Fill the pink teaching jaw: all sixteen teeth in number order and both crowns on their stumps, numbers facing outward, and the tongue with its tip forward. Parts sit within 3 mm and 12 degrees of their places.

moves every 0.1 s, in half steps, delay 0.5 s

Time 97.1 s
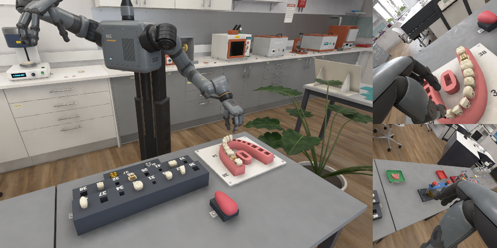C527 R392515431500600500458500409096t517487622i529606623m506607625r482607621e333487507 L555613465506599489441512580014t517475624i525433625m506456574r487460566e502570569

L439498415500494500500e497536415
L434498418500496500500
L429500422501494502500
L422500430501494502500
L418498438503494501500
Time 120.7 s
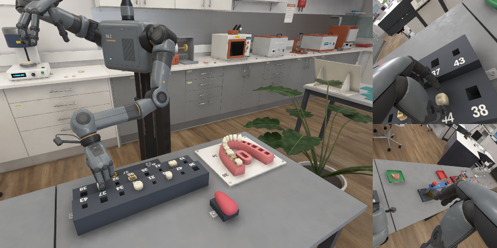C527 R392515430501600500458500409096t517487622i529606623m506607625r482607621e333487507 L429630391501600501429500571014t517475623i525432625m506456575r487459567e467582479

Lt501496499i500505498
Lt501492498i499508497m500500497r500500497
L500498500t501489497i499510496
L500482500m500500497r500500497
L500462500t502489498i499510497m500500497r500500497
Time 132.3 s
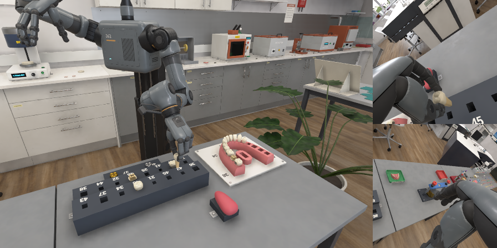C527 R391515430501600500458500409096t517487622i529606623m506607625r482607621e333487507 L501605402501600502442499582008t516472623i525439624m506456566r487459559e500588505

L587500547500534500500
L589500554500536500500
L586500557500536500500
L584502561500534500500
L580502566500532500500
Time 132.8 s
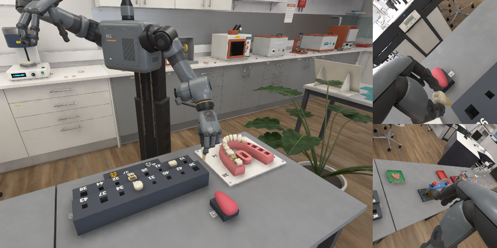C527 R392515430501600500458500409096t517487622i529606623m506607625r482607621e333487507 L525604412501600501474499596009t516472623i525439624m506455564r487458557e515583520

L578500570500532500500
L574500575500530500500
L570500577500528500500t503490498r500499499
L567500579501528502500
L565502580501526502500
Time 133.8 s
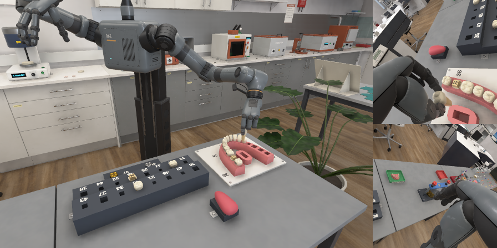C527 R392515430501600500458500409096t517487622i529606623m506607625r482607621e333487507 L568604450501600500533500594009t516472623i525439624m506455563r486457556e530564545

L501530502
L499516498
hold
hold
hold
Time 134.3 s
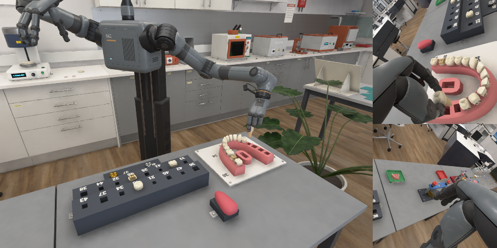C527 R392515431500600500458500409096t517487622i529606623m506607625r482607621e333487507 L577612463501600499545500590009t517472623i525439624m506455563r486457556e530563548

hold
L500500500
L500506500502502499500
L499516498503502498500
L499524498505502497500
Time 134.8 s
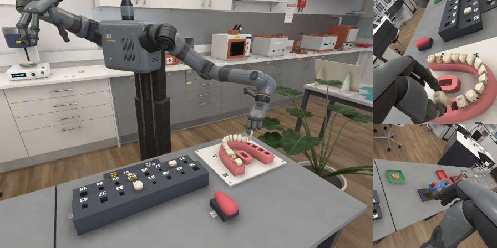C527 R392515431500600500458500409096t517487622i529606623m506607625r482607621e333487507 L577614463501600500544500590009t517472623i525439624m506455563r486457556e529564547

L499532498
L499534498
L500534500
L498530501
L498524501
L500514500t501495499i499504499
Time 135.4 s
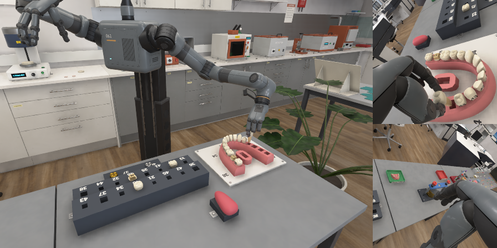C527 R392515430500600500458500409096t517487622i529606623m506607625r482607621e333487507 L577618463503600503546497589009t517472623i525439624m506455563r486457556e530564546

L500506500t500499500i500501500
L500502500t500501500i500499500
Lt500502500i500499500
Lt500502500i500498500
Lt500503500i500497500
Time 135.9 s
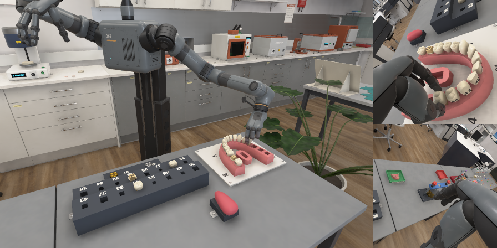C527 R392515430500600500458500409096t517487622i529606623m506607625r482607621e333487507 L577627463503600503546496589009t517472623i525438624m506455563r486457556e528567544

Lt500504500i500494500m500501504r500501504
L500492500m500500506r500503506
L500476500i500496500m500500506r500502507
L496456498m500500506r500501506
L491436489500498500500t501500500m500501505r500500505
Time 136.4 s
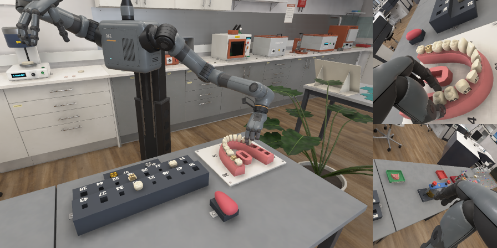C527 R392515430500600500458500409096t517487622i529606623m506607625r482607621e333487507 L577627463503600503546497589013t516475623i525436625m506455563r486457556e528567544

L480434470500492500500m500501504
L457454442498488501500
L440476422498484501500i500499500
L433492417500480500500m500500501
L428498420500478500500
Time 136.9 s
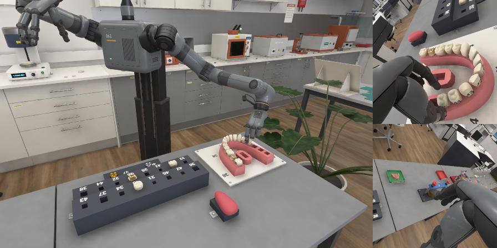C527 R392515430500600500458500409096t517487622i529606623m506607625r482607621e333487507 L576620462503600503545497589019t516478623i526430625m506456571r487460564e529564546

L424498425498478501500
L421498428498478501500
L419500432499476498500
L416500434499476498500
L411498439498476501500
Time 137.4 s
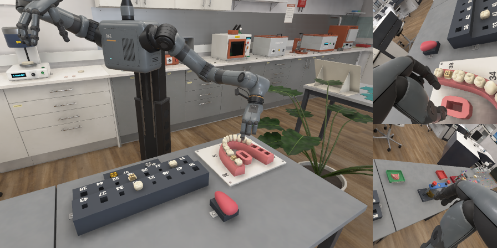C527 R392515430500600500458500409096t517487622i529606623m506607625r482607621e333487507 L563611444502600503532497595019t517478623i526429625m506457575r487460566e528568541

L409498443498474501500
L408500448498472501500
L405500455498472501500
L402498459499472498500
L400498463499470498500
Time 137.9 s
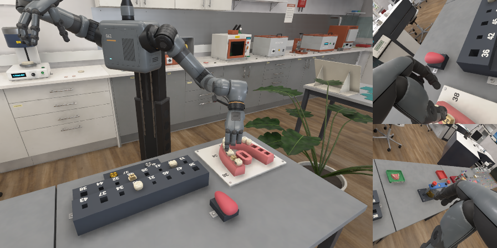C527 R392515430500600500458500409096t517487622i529606623m506607625r482607621e333487507 L541611425502600503510497599019t517478623i526429625m506457575r487460566e523576532

L399498468500470500500
L397500474500470500500
L398500478498470501500
L396498484497470499500
L395498489499470498500
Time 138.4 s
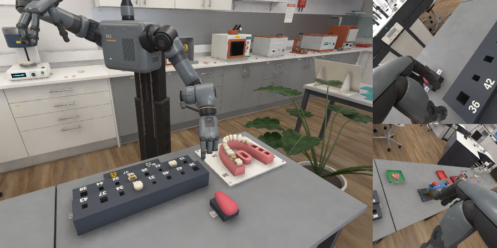C527 R392515430500600500458500409096t517487622i529606623m506607625r482607621e333487507 L514611411501600502483498599019t517478623i526429625m506457575r487460566e510586520

L394500492500470500500
L394502495500470500500e448502457
L395506501500470500500e458498458
L402516504500472500500e463494459
L420532504500478500500e479494469
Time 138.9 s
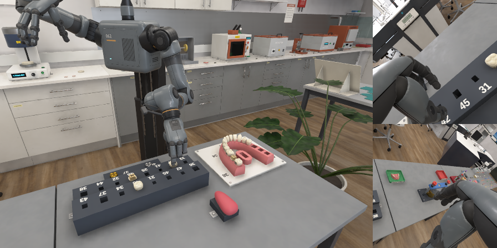C527 R392515430500600500458500409096t517487622i529606623m506607625r482607621e333487507 L485611405501600501455499589019t517478623i526429625m506457575r487460566e492591509

L460550503500488500500e495496489
L489556502e502500503
L500546500e502502508
L501528502e501502506
L499512503
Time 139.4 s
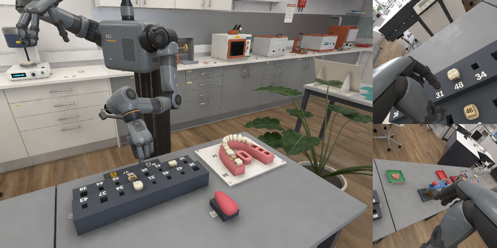C527 R392515430500600500458500409096t517487622i529606623m506607625r482607621e333487507 L457614404501600501432500574019t517478623i526429625m506457575r487460566e480591498

L498502501500498500500
hold
hold
L502512499
L502524499t500498500i500503500
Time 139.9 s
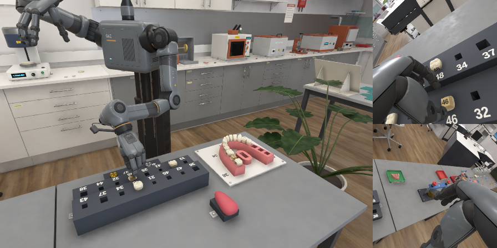C527 R392515430500600500458500409096t517487622i529606623m506607625r482607621e333487507 L454625404501600501430500571019t517478623i526429625m506457575r487460566e481591499

L501524502t500495500i500505500
L501518502
Lt500496500i500505500
L500502500t500497500i500505500
Lt500497500i500505500
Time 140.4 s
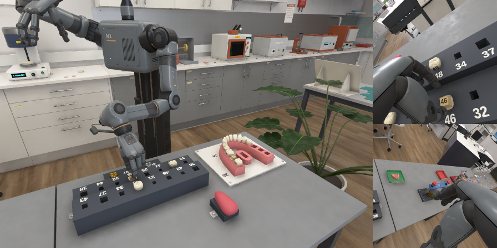C527 R392515430500600500458500409096t517487622i529606623m506607625r482607621e333487507 L454627404501600501429500571019t517478623i526429625m506457575r487460566e480591499

Lt500497500i500505500
Lt500496500i500505500
Lt500496500i500505500
Lt500499500i500503499
Lt501495498i500506497m500500498r500500499
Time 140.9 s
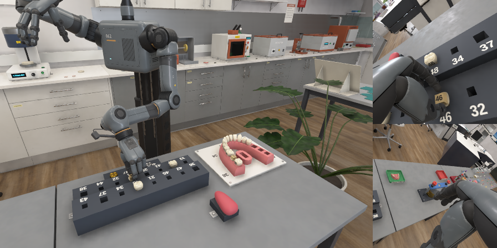C527 R392515430501600500458500409096t517487622i529606623m506607625r482607621e333487507 L454630404501600501429500571009t517472623i525437625m506457575r487460566e480591500

L500498500t501491497i499509496m500500497r500500497
L500482500t501490497i499509497m500500497
L500460500t501490497i499509497m500500497r500500497
L500436500m500500497r500500497
L505418501500502500500t502491498m500500497r500500497
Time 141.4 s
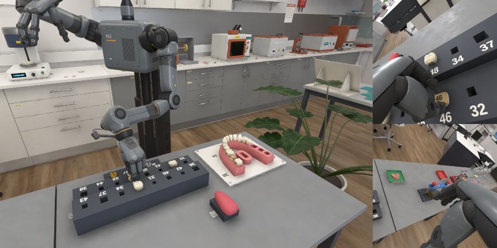C527 R392515430500600500458500409096t517487622i529606623m506607625r482607621e333487507 L454630404501600501429500571006t517470624i525440625m506457575r487460566e480591500

L529414498500510500500i499510497m500500497r500500497e525494487
L557422498500518500500
L583446498500526500500t503491498m500500497r500499497
L600470500500530500500
L608488504500532500500m500500497r500499498
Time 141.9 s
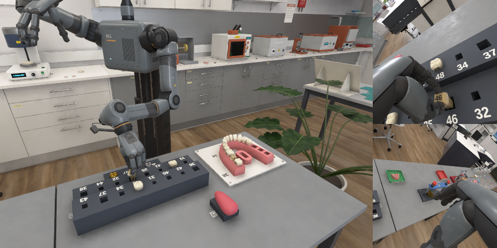C527 R392515430500600500458500409096t517487622i529606623m506607625r482607621e333487507 L454620404501600501430500571004t516469623i525441625m506456570r487459562e480591498

L607498507500534500500
L607500510500534500500m500499498r500499499
L607500514500534500500
L607500519500534500500e570470553
L608500523500532500500
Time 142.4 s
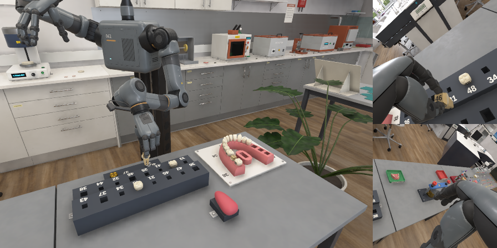C527 R392515430501600500458500409096t517487622i529606623m506607625r482607621e333487507 L474604404501600500447500585004t516469623i525442625m506456566r487459558e497589503

L605500527500532500500
L603500531500532500500
L602500536500532500500
L601500539500530500500
L600502545500530500500
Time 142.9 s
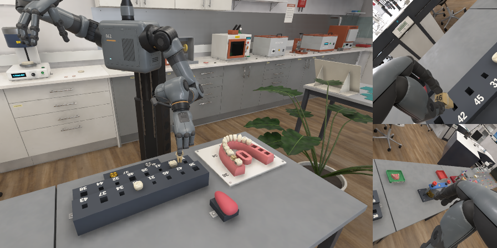C527 R392515430501600500458500409096t517487622i529606623m506607625r482607621e333487507 L504604408501600501477499597004t516469623i525442625m506455564r486458557e516582518

L596502549500530500500
L593500553500528500500
L591500557500528500500
L590500563500526500500
L586500565500526500500
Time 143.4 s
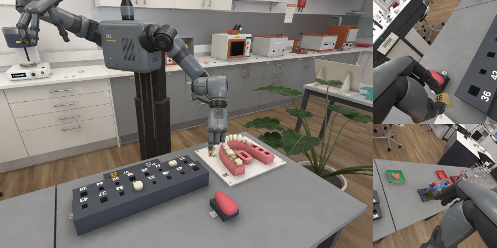C527 R392515430501600500458500409096t517487622i529606623m506607625r482607621e333487507 L533604418501600500507500600004t516469623i525442625m506455564r486458557e528572530

L582502569500526500500
L580502573502524499500
L576504575502522499500
L570508572500522500500
L553524557500516500500
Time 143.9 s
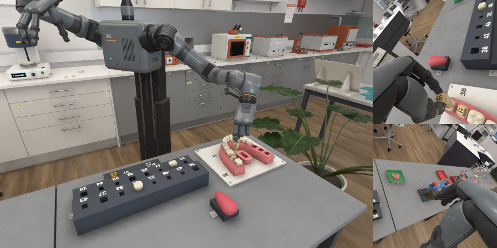C527 R392515430501600500458500409096t517487622i529606623m506607625r482607621e333487507 L558604434501600500533500594004t516469623i525442625m506455564r486458557e534563537

L534538536502510499500
L515540517
L503532505
L498518501
hold
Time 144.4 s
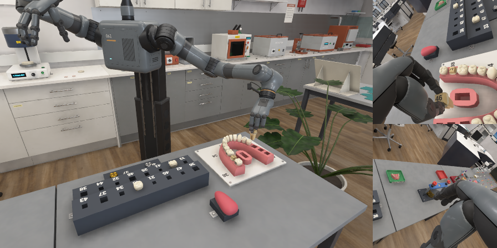C527 R392515430501600500458500409096t517487622i529606623m506607625r482607621e333487507 L579606454501600499553500585004t516469623i525442625m506455564r486458557e536558539

hold
hold
L500504500498498501500
L500510500498494504500
L500518500498494504500t503490497
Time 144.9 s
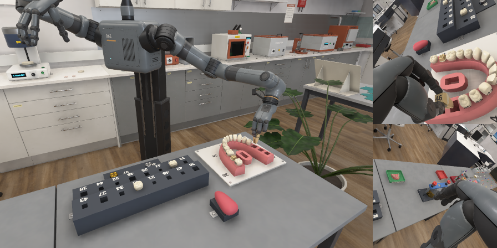C527 R392515430500600500458500409096t517487622i529606623m506607625r482607621e333487507 L582614457501600500555500583004t516469623i525442625m506455564r486458557e536559538

L500524500
L500528500
L501530502
L500530500
L500526500
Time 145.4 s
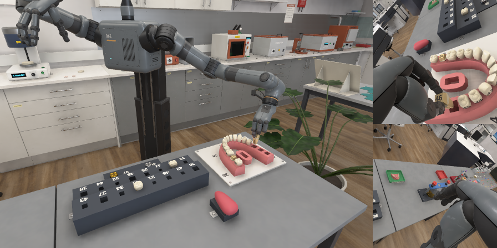C527 R392515430500600500458500409096t517487622i529606623m506607625r482607621e333487507 L582616457499600499553501585004t516469623i525442625m506455564r486458557e535561538

L500520500
L500516500t502493498i499507497
Lt501498499i500503499
L500504500t500501500i500499500
Lt500501500i500499500
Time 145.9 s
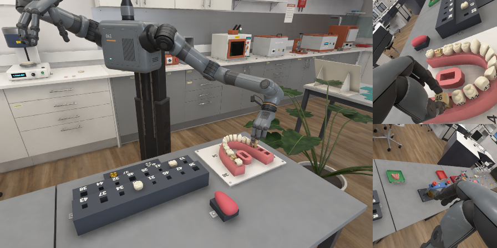C527 R392515430500600500458500409096t517487622i529606623m506607625r482607621e333487507 L582624457499600498553502585004t517469623i525441625m506455564r486458557e534563536

Lt500502500i500498500
Lt500502500i500498500
Lt500506500i501493500m500500502r500501502
L500498500t500507500i501490500m500501506r500501505
L498482501t500505500i501492500m500500506r500501505
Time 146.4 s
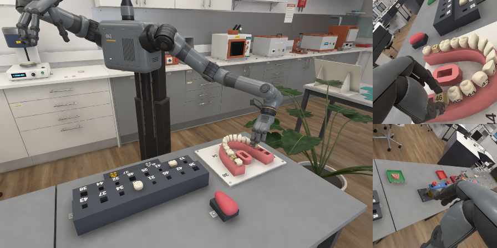C527 R392515430500600500458500409096t517487622i529606623m506607625r482607621e333487507 L582627457499600498553502585006t517471623i525440625m506455564r486458557e534564535

L497464499498498501500t500502500m500500506r500501506
L493446492498496501500i500499500m500500506r500501505
L484434482500494500500r500501504
L462446457500486500500
L441468433500476500500t500502501i500498500r500500501
L426486425500470500500t500503501i500497500
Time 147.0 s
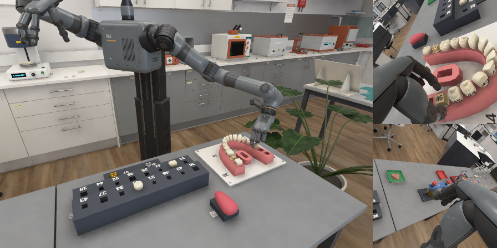C527 R392515430500600500458500409096t517487622i529606623m506607625r482607621e333487507 L582624457499600498552502585019t517478623i526430625m506456569r487459562e534563536

L420496427500468500500i500497500
L414500435500466500500
L411498442500464500500
L410498452500464500500
L407500458500464500500
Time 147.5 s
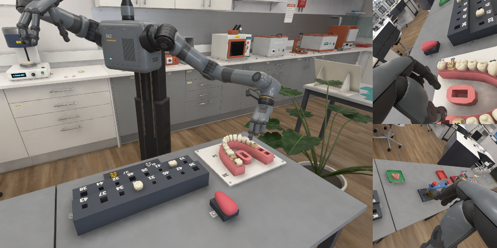C527 R392515431500600500458500409096t517487622i529606623m506607625r482607621e333487507 L572611446500600498539502592020t517479624i526428625m506456574r487460566e532564539

L406500466500464500500
L408498472500462500500
L409498478500462500500
L411498484500464500500
L409498490500464500500
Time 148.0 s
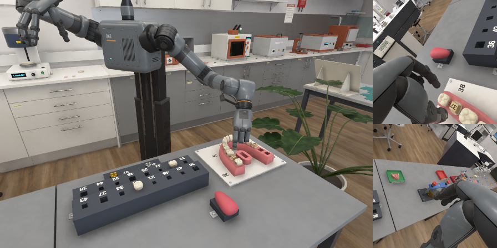C527 R392515430500600500458500409096t517487622i529606623m506607625r482607621e333487507 L548611430501600499507501600023t517481624i526426625m506456574r487460566e525573538

L408498495502462499500
L408500500502462499500
L410502503502464499500
L411508507500464500500e462516481
L415516510500466500500e486508481
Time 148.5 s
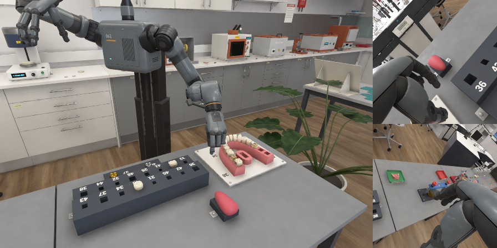C527 R392515430500600500458500409096t517487622i529606623m506607625r482607621e333487507 L523611423501600499472501596023t517481624i526426625m506456574r487460566e510585534

L440534509502476499500e502500487
L468550505503488501500e502498499
L489548505501494502500e498500508
L498536501
L500520500
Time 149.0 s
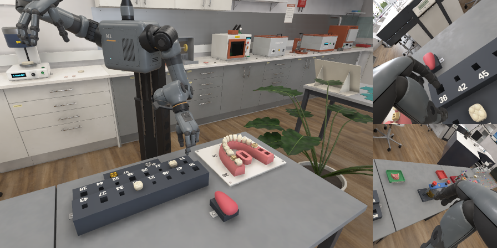C527 R391515430500600500458500409096t517487622i529606623m506607625r482607621e333487507 L497613424501600500441501580023t517481624i526426625m506456574r487460566e497591528

hold
hold
hold
L501510502
L501520502
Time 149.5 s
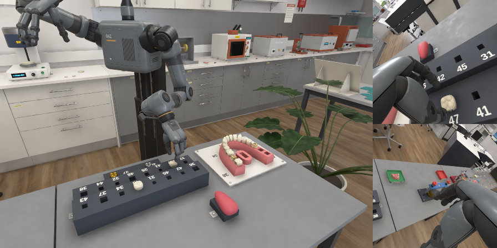C527 R392515430500600500458500409096t517487622i529606623m506607625r482607621e333487507 L491623425501600501433500574023t517481624i526426625m506456574r487460566e497591529

L500526500
L500526500t500495500i500503500
L500520500t500493500i499505500
L500514500i499505500
L500508500t500494500i499506500
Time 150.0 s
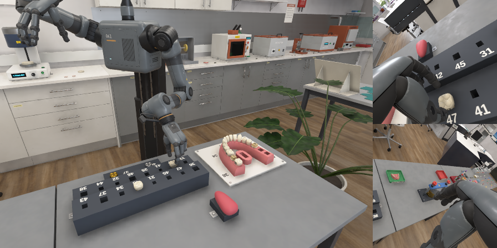C527 R392515430500600500458500409096t517487622i529606623m506607625r482607621e333487507 L491626425501600501433500574023t517481624i526426625m506456574r487460566e497591529

Lt500495500i499506500
Lt500500499i499506500
Lt501496499i500504499
Lt501492498i499507498m500500498r500500498
Lt501487497i499509497m500500497r500500497
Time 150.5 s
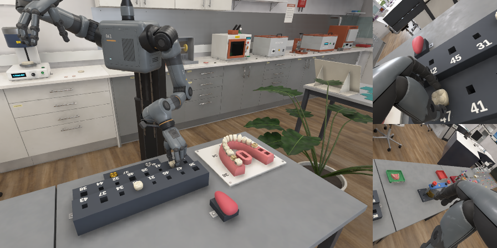C527 R392515430500600500458500409096t517487622i529606623m506607625r482607621e333487507 L491631425501600501433500574014t517475624i525432625m506456574r487460566e496591530

L500498500i499510497m500500497
L500482500t502487497i499511497m500500497r500500497
L500462500m500500497r500500497
L501438502m500500497
L507418500500504500500m500500497r500500497
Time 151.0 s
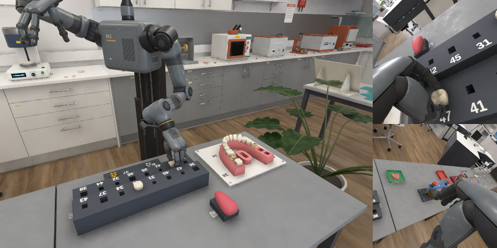C527 R392515430500600500458500409096t517487622i529606623m506607625r482607621e333487507 L491631425501600501433500574012t516474624i525434625m506456573r487460565e496591530

L526412496500512500500e529492482
L550420493500522500500t503488497m500500497r500499497
L570444492500530500500
L582468492500534500500t504489498m500500497r500499498
L587486494500536500500
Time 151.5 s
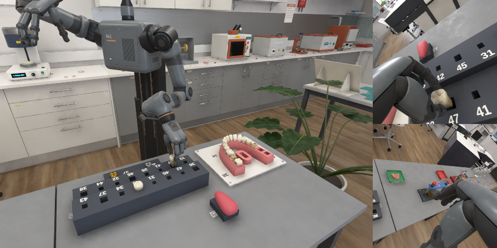C527 R392515430501600500458500409096t517487622i529606623m506607625r482607621e333487507 L491618425501600500434500575011t515473623i525434625m506456568r487460561e497591528

L587494496500536500500
L586498499500536500500m500499499r500499499
L586500504500536500500
L587500508500536500500
L588502510498536501500
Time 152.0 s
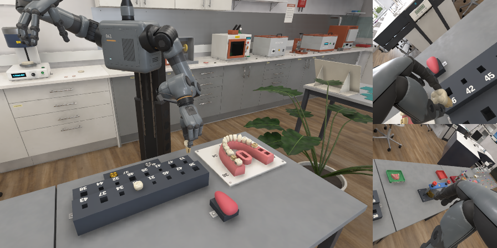C527 R392515430501600500458500409096t517487622i529606623m506607625r482607621e333487507 L510605423501600501458500591012t516473624i525434625m506456564r487459557e511585530

L588502514498536501500
L587500520500536500500
L587500524500538500500
L588500529500538500500
L589500535500536500500
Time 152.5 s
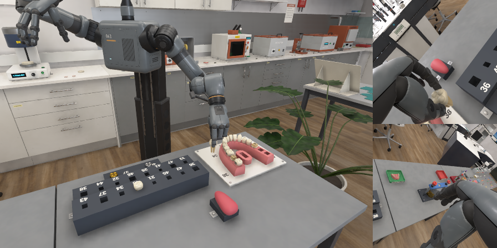C527 R392515430501600500458500409096t517487622i529606623m506607625r482607621e333487507 L535604424501600500492500600012t517473624i525434625m506455563r486458556e524574535

L590500541500536500500
L590500548500536500500
L587500555500536500500
L583504559499536498500
L577510561499532498500
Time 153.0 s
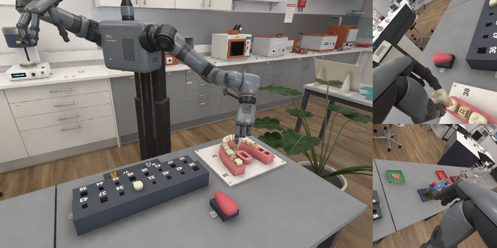C527 R392515430501600500458500409096t517487622i529606623m506607625r482607621e333487507 L559604431501600500527500596012t517473624i525434625m506455563r486458556e534563535

L557526547502522499500
L532540530502514499500
L514540512
L502532503
L498518501
